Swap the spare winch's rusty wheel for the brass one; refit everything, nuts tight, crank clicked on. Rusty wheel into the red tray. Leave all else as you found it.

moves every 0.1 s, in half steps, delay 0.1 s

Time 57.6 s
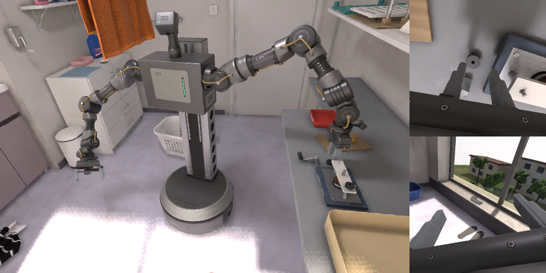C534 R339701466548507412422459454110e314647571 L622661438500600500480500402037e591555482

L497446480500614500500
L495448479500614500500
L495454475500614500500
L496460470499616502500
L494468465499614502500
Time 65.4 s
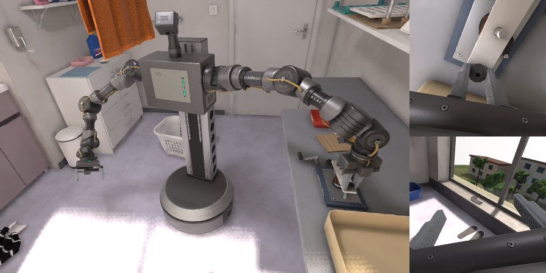C534 R339701466548507412422459454110e314647571 L613655390500600500599500512025e571578444

L502500501500444500500
hold
hold
hold
L500500500500502500510
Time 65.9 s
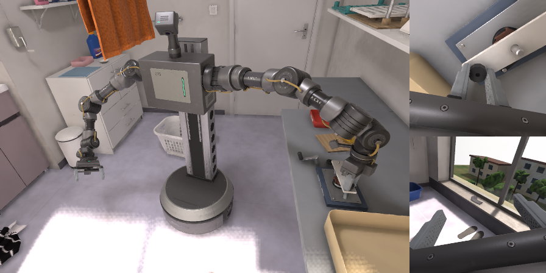C534 R339701466548507412422459454110e314647571 L613655390500600500584500554025e571579443

hold
hold
L500500500500500500500
L500500500500524500500
L500500500500570500500
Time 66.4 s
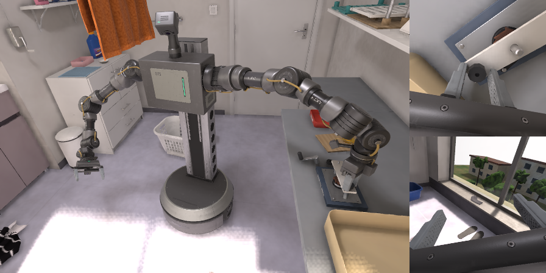C534 R339701466548507412422459454110e314647571 L613655390500600500585500553035e571579444

L500498500500608500500
L500498500500626500500
L499498502500628500500
L499500502500628500500
L500500500498628499500
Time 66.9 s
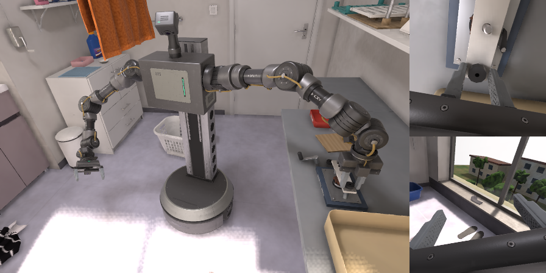C534 R339701466548507412422459454110e314647571 L613655390500600501595500468035e571575445

L500500500498628499500
L500500500500630500500
L500500500500630500500
L500498500500628500500
L500498500499628502500
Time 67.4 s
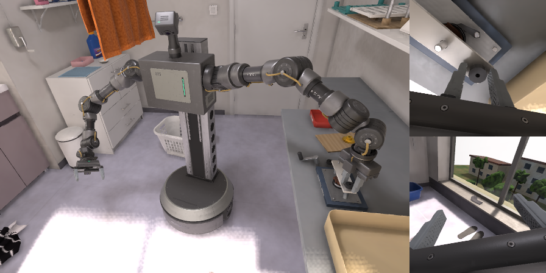C534 R339701466548507412422459454110e314647571 L613655390500600500518500402035e571570447

L500498500500626500500
L500500500500626500500
L498500499500628500500
L500500500500628500500
L502500501499628502500
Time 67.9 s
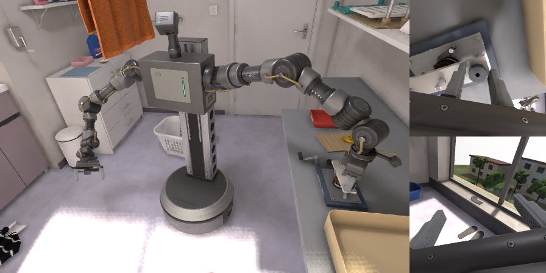C534 R339701466548507412422459454110e314647571 L613655390500600500425500434035e569569446

L502500501499628502500
L500500500499628502500e504524493
L500500500500628500500
L499500502500630500500
L499500502499628502500
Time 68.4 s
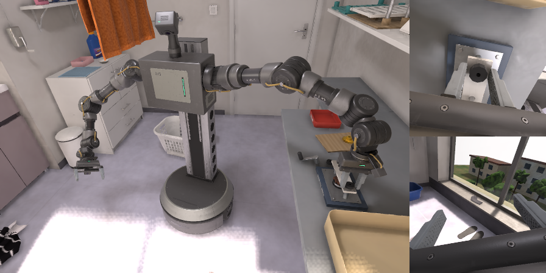C534 R339701466548507412422459454110e314647571 L613655390500600500405500533035e569572444

L499500502499628502500
L500500500500628500500e514530503
L498500499500628500500e508518502
L500500500500628500500e505508503
L499500502499628502500e504502502
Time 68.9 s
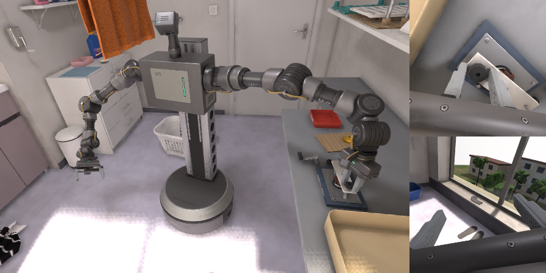C534 R340701466548507412422459454110e314647571 L613655390500600500481500598035e571579444

L500500500500630500500e502502501
L500500500500630500500e500500500
L498500499500628500500e502502501
L498498499500604500500
L500498500500560500500
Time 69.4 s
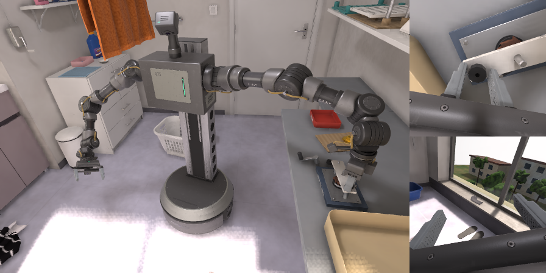C534 R339701466548507412422459454110e314647571 L613655390500600500575500566035e572579444

hold
hold
hold
L499500502500498500465
hold
L500500500500500500500
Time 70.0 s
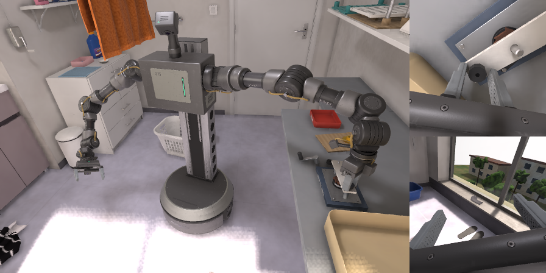C534 R339701466548507412422459454110e314647571 L613655390500600500585500553031e573580445

hold
L500500500500492500500
L500500500500454500500
L500500500500410500500
L500500500500380500500
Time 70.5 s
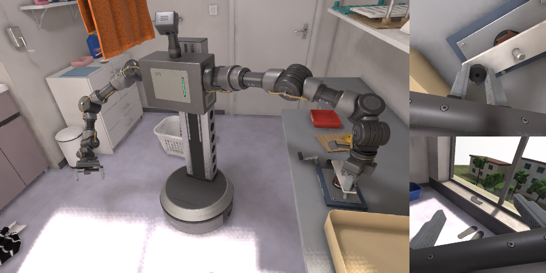C534 R339701466548507412422459454110e314647571 L613655390500600500575500567025e572580444

L500500500500372500500
L502500501500370500500
L502500501500370500500
L502500501502370501500
L502500501502370501500
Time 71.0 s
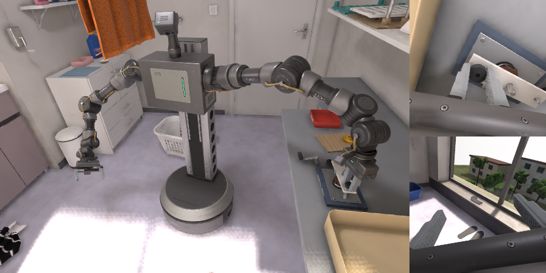C534 R339701466548507412422459454110e314647571 L613655390500600500481500598025e569572444

L502500501500372500500
L502500501500372500500
L502500501500372500500
L502500501500372500500
L499500502500372500500
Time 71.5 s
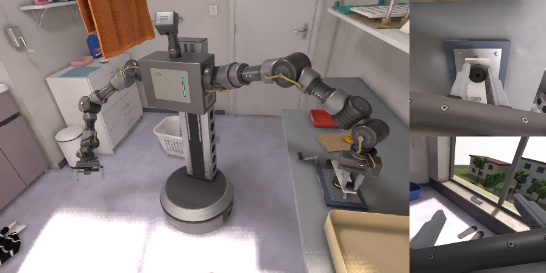C534 R339701466548507412422459454110e314647571 L613655390500600500405500532025e569568446

L499500502500372500500
L499500502500372500500
L499500502500374500500
L499500502500372500500
L499500502500372500500
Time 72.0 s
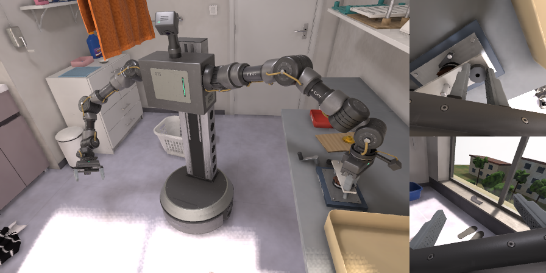C534 R340701466548507412422459454110e314647571 L613655390500600500425500434025e571569447

L499500502500370500500
L499500502500372500500
L499500502500370500500
L499500502500372500500
L499500502500372500500e497538485
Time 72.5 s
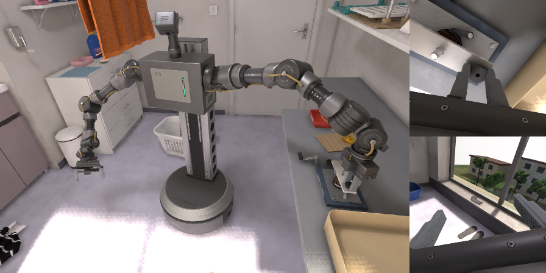C534 R340701466548507412422459454110e314647571 L613655390500600500520500402025e572573446

L499500502500372500500e494532485
L500500500500372500500e496518491
L500500500499372502500e498502499
L500500500499370502500e500502500
L500500500500372500500e500500500
